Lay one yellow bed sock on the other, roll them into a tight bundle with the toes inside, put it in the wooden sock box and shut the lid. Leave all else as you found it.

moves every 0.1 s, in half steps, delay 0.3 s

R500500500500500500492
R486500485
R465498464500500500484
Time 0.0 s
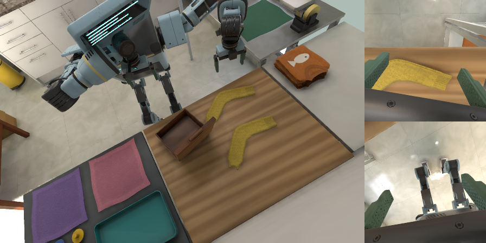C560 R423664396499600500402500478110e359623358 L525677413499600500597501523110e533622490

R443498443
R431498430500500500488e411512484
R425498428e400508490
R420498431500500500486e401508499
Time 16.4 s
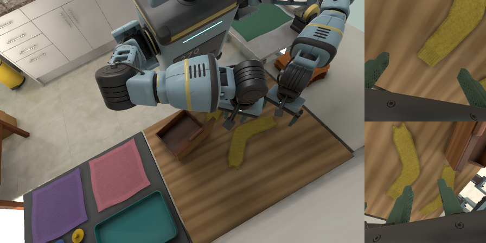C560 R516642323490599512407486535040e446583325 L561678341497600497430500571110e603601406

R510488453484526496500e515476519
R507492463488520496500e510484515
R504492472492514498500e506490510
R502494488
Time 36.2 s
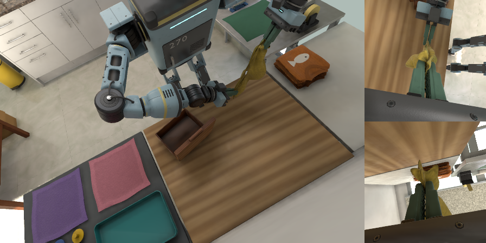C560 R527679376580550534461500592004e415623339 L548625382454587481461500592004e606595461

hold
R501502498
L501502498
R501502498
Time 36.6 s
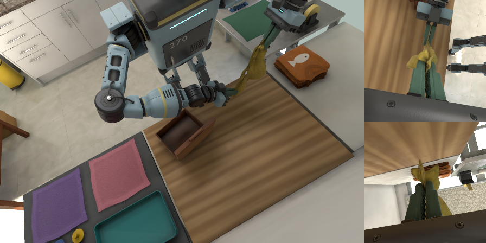C560 R527679376580550534461500592004e414624339 L548625382454587481461500592004e606595461

hold
hold
hold
hold
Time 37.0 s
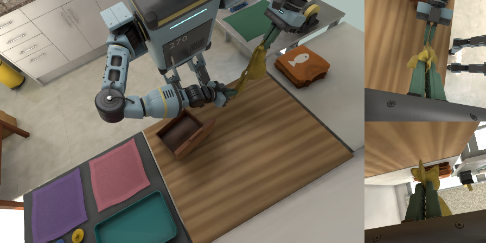C560 R527679376580550534461500592004e415624339 L548626382454587481461500592004e606595460

R500500500535522515500 L500482500
R500500500570542531500e497508501 L503470499
R498500499583550536500 L501478498
R501500498583552536500 L498494499499502502500
R500502500584552539500e500500500 L496500498
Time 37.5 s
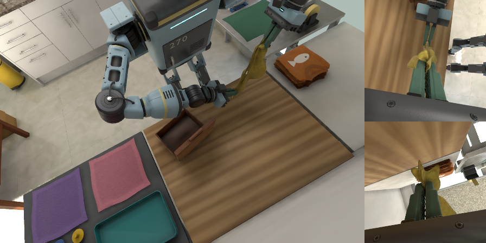C560 R527679376580550534472481594004e414625339 L548623382454587481461500592004e606595460

R500502500584552539500 L496500498
R500502500584552539500e503492499 L496500498
R500502500584552539500e505488498 L496502500
R500500500584552539500e508482498 L496506498
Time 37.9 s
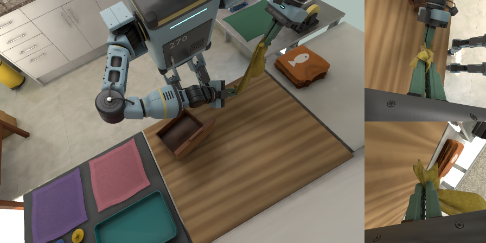C560 R527679376580550534523423560004e414625339 L548622381453586481462500592004e605594460

R498502499584552539500e508478498 L496510498
R498502499585552537500 L496512498
R500500500584552539500 L496510498
R500502500584552539500 L496512498
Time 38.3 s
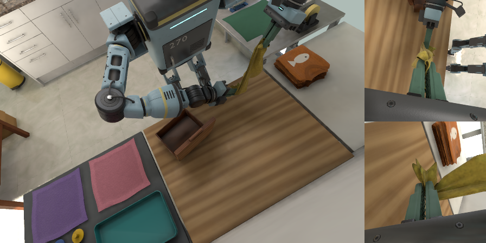C560 R527679376579550535553415500004e415623339 L547623381453586481462500592004e605594459

R500502500584554539500 L496510500
R498502499584554539500 L496512500
R500502500584552539500 L496512498
R498504499586552539500 L496514498
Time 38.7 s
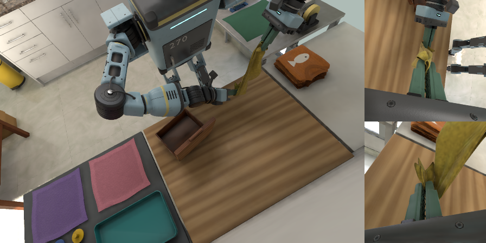C560 R527679376580550535558453434004e418617339 L546626380453586481462500592004e605595459

R498502499585554537500 L498514499e502500501
R498502499584554539500 L500514500e503500504
R500502500584552539500 L500514500e504502502
R499508502582550538500 L500518500
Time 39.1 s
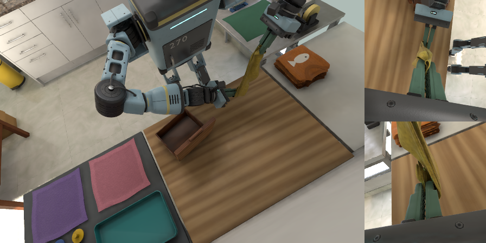C560 R527679376579550535529519406004e420613339 L545629380453586481462500592004e606597458

R500502500578550533500 L498512499
R500502500575548534500 L497512501
R498504499577548535500 L497514501
R500502500558536527500 L500508500
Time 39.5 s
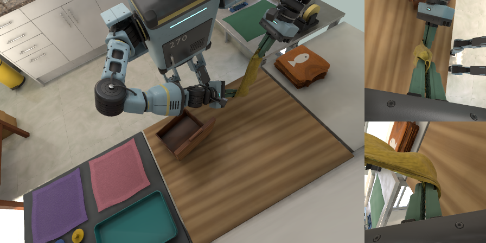C560 R527679376579550534479576438004e420612339 L545633380453586481462500592004e606598458

R499502502527518513500
hold
L500498500
hold
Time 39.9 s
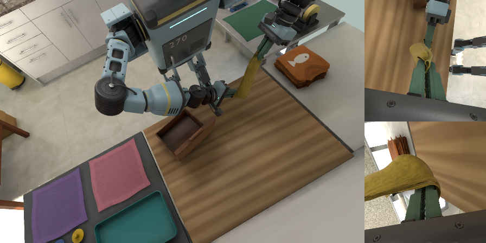C560 R527679376579550535454586479004e421611339 L544635380453586481462500592004e606598458

hold
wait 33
R498502499534520514500 L502506501500498500500
R498504499566542529500 L501516498
R500504500577550535500 L501520498
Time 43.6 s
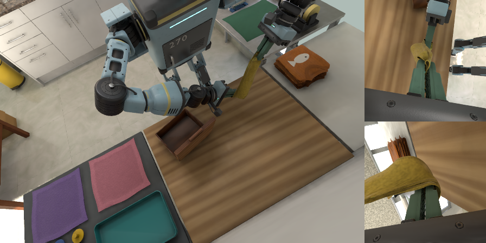C560 R527679376579550534454586481004e421611339 L544635380453586481462500592004e606599458

R499502502578550536500 L498518499
R499502502578550536500 L500518500
R499502502578552536500 L499518502
R499502502563542527500 L500514500
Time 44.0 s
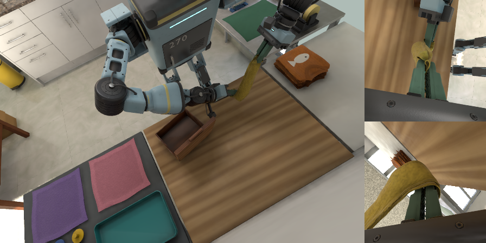C560 R527679376579550534440573533004e421611339 L544639380454586480461500592004e606600458

R499500502542528518500 L498510499
R500500500530518512500 L498506499
R500502500526516512500 L500504500
R500502500524516511500 L502504501
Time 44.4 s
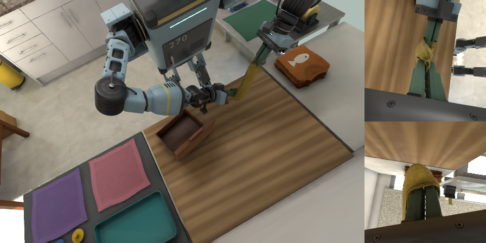C560 R527679376580550534447530579004e421611339 L544643379454586480461500592004e607602458

R499502502524516511500e511484501 L500504500
R500500500527518513500e490522497 L500506500e501498503
R500498500546528520500e481534497 L500510500
R496500498566542529500 L496514498
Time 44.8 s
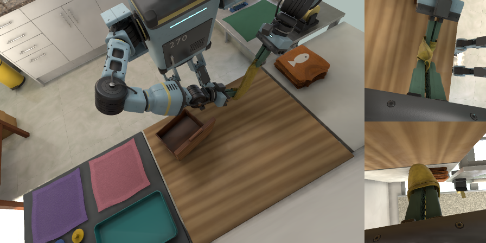C560 R527679376580550534456510589004e421611339 L544644379454587480461500592004e607602458

R499498502579550534500 L496518500
R501500503581550535500 L497520501
R500500500577550535500 L498518499
R500500500577550535500 L496518498
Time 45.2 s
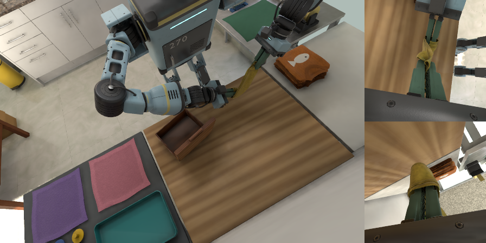C560 R527679376580550534480469593004e420613339 L543647379454587480461500592004e607603457

R500500500561540526500 L496514498
R500500500531520514500 L498508499
hold
R500500500502500501500
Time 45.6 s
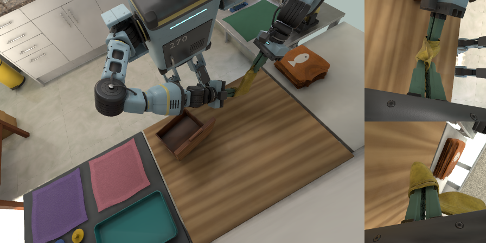C560 R527679376580550534522424561004e420612339 L543651379454586481461500592004e607604457

hold
hold
hold
hold
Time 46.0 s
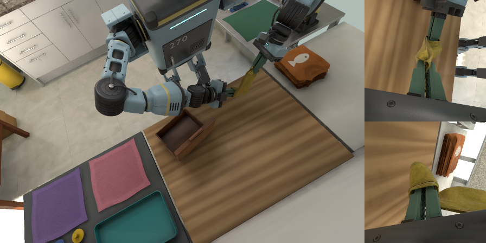C560 R527679376580550534528420554004e420612339 L542652379454586480461500592004e607605457

L502496501
hold
hold
R500500500
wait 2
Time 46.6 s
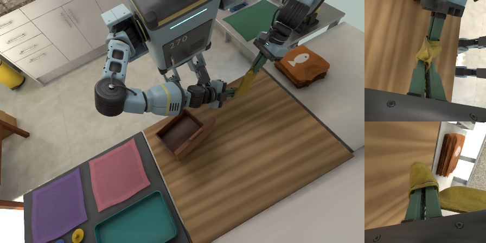C560 R527679376580550534527420554004e420612339 L543651379454586480461500592004e607605457

L491506516
L483514532
L477520542
L473522547e506502522
L469528545e506500519
L467532539
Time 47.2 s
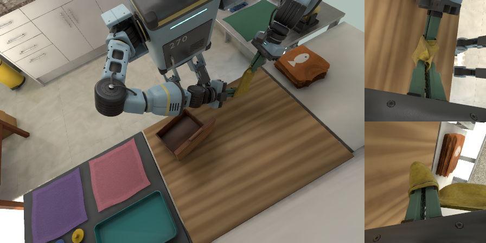C560 R527679376580550534527420554004e420612339 L541653382454587480461500592004e608605458

L467536536
L467538532
L468544526
L468548517
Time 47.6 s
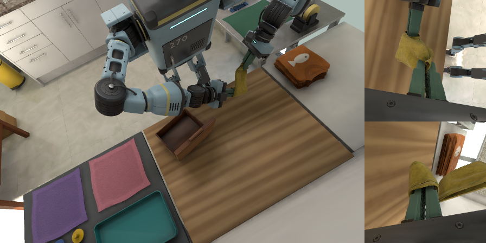C560 R527679376580550534527420554004e420612339 L534658391454587480461500592004e609606462

L469550511
L470552504e495516472
L473552495e491516466
L477550483
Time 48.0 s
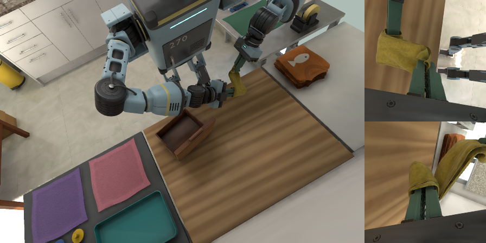C560 R527679376580550534527420554004e420612339 L527668397454587480461500592004e609610460

L482546479
L485538481500500500516
R501498498 L491522491
L496508498
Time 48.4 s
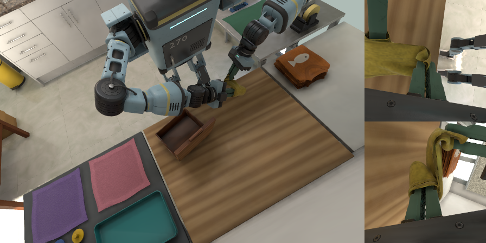C560 R527679376579550534527420554004e420612339 L521680395454587480461500592005e606615451

hold
L502498501
L510484503
L518466505
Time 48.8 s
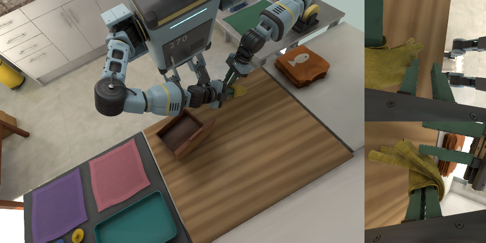C560 R527679376580550534527420554004e420612339 L520684393454587480461500592021e605617449

L525454509
L529450509500500500512
L533456498e507476529
L536468481500500500530e506482519
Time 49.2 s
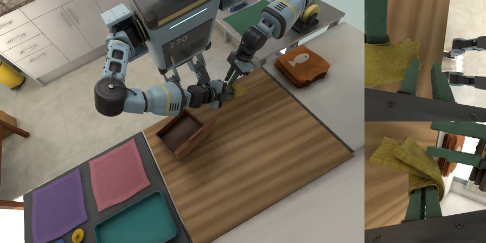C560 R527679376580550534527420554004e420612339 L521681394454587480461500592021e606615451

L539482457e500496500
L540492442500500500534e496502486
L538498443e493500480
L532500454
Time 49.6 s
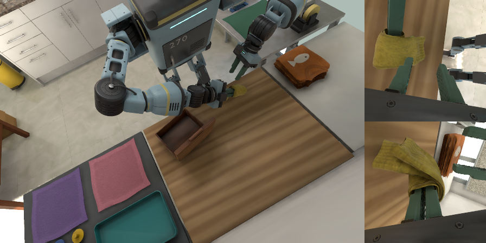C560 R527679376580550534527420554004e420612339 L530671392454586480460500592054e608611457

L519500474
hold
L501500498
hold
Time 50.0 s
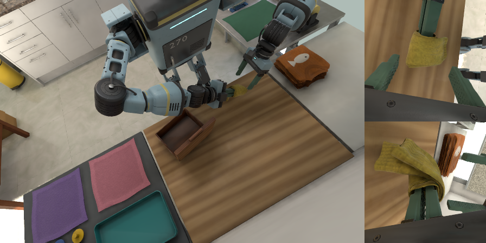C560 R527679376580550534527420554004e420612339 L537670382454586480460500592081e607611455

hold
hold
hold
hold
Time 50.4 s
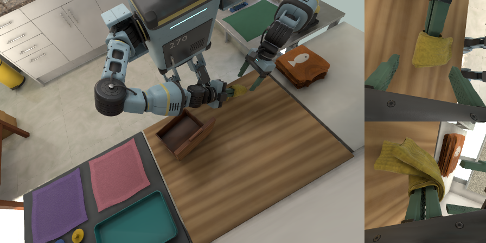C560 R527679376580550534527420554004e420612339 L537670381454586480460500592081e607611454

hold
hold
hold
hold
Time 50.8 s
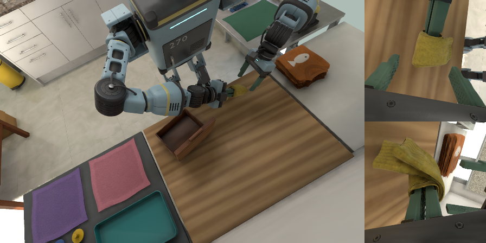C560 R527679376580550534527420554004e420612339 L537670381454587480460500592081e607611454

hold
hold
hold
L479524505500502500511
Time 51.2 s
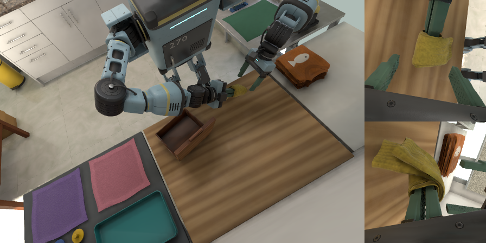C560 R527679376580550534527420554004e420612339 L537670381454587480460500592081e607611454

L460548506
L458558502502500501500
L468552492
L475546491
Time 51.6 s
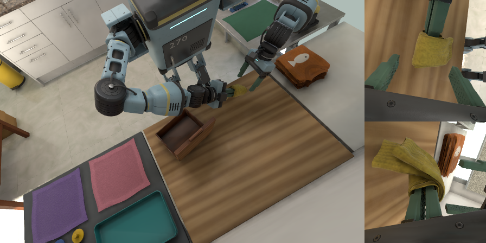C560 R527679376580550534527420554004e420612339 L536672381454586480461501592086e607612453

L480538491500500500460
L489522492500500500460
L500508491500500500460
L506500489498500499460
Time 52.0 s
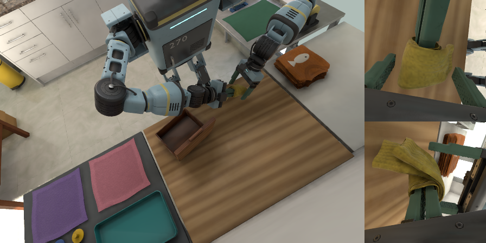C560 R527679376580550534527420554004e420612339 L528684380454586481461500592092e604617447

L506500489500500500460
L502498492500500500490
L500498496500500500490
L499498497497500501490
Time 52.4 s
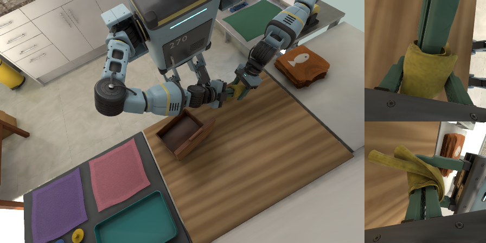C560 R527679376580550534527420554004e420612339 L527687378454587481461500592049e603619444

L500498500499500502490
L499498497500500500490
L499498497500500500490
L499498497500500500490
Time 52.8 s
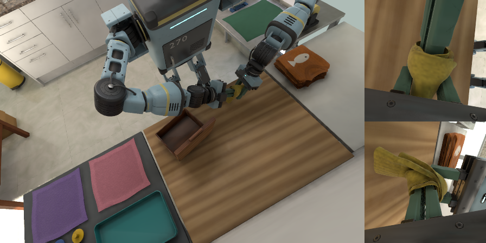C560 R527679376580550534528420554004e420612339 L528687377454587481461500592025e603619444

L499496497497498501490
L499496497497498501490
L499498497500500500492
L497498496500500500492e497492494
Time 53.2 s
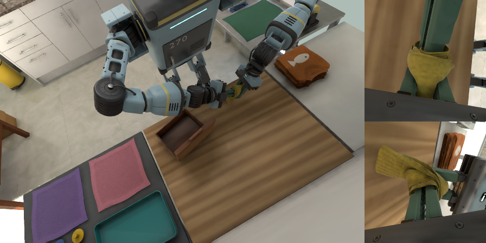C560 R527679376580550534527420554004e420612339 L528687378454587482462499592020e603619444

L497496496500498500492
hold
L496496498497500501500
L496498498497500501493
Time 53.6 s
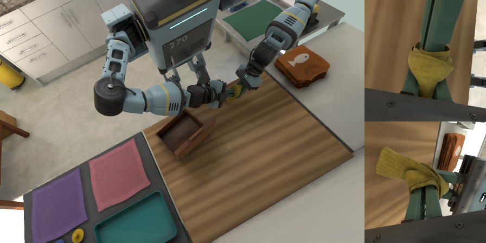C560 R527679376580550534527420554004e420612339 L528687377454587481462499592016e603619444

L497498496499500502493
L497496496500500500493
hold
hold
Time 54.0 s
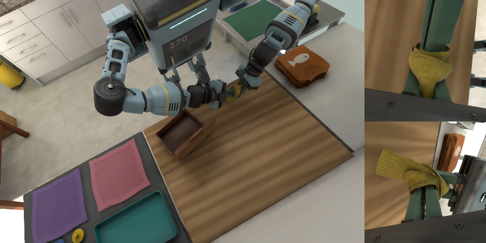C560 R527678376580550534527420554004e420612339 L528687378454587481461500592014e603618444

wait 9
R503502504502500501513
hold
R504502502500500500500
L498498499
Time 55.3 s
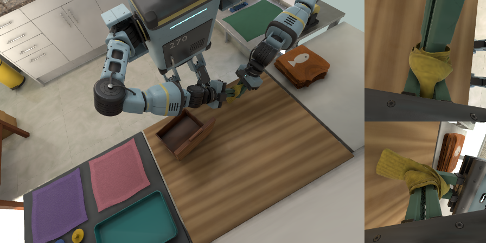C560 R527678376580550534527420554004e420612339 L528687377454587482462499592013e603618444

hold
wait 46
R497498501500500500497
R488494498
R481490494
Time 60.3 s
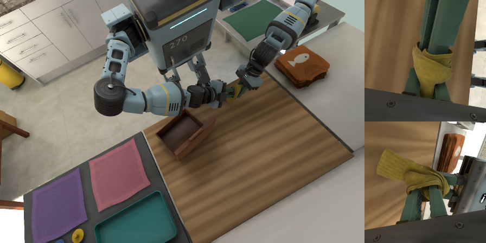C560 R527679376579550534527420554013e420612339 L528687377454587481461500592013e603618444

R477488492500500500503 L500500500
R468482487
R458474482
R452470479
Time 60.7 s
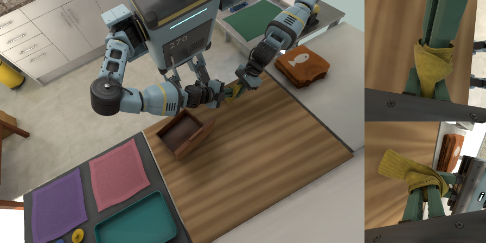C560 R524677375579550534527420554009e418611339 L527686377453586481462500592012e603618443

R454470480
R466480486
hold
hold
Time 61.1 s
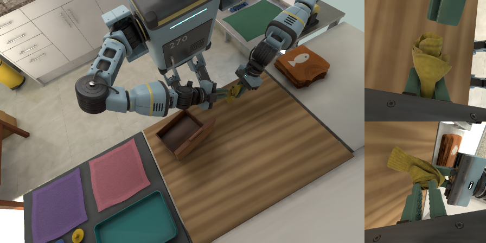C560 R516672372580550534527420554012e408607340 L528686377454587481461500592012e603618444

hold
hold
hold
hold
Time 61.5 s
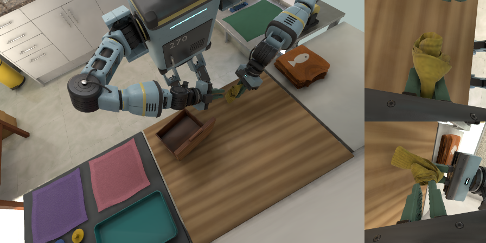C560 R513670370580550534527420554012e402606341 L528686377454587481461500592012e603618444

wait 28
R484498491481488497500 L496496498
R468496483463472493500 L491492495500498500500
R457496479450460491500 L488490493
R450496475442454489500 L488488493500498500500
R447496476440450488500 L488488493500498500500
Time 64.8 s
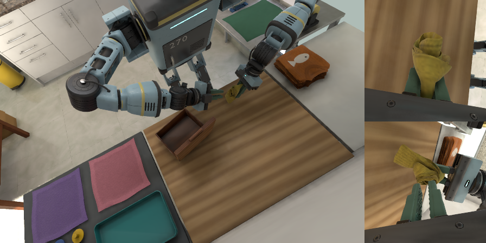C560 R511669369578552534522425563012e402605341 L527686377454587481461500592012e603618443

R447496476442448489500 L484486491501496498500
R443496471444448490500 L477484488501496498500
R438496467443448492500 L470480484501496498500
R436498463444446495500 L465478481501494498500
